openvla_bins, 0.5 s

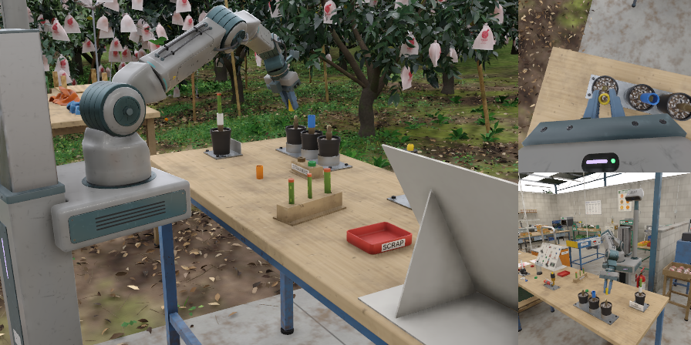R 109 -225 1939, 36 76 55, 71 16 -69, 17. Base. Camera 480, -2 -96 -27

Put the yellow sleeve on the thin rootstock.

138 135 141 128 128 128 32 128 128 128
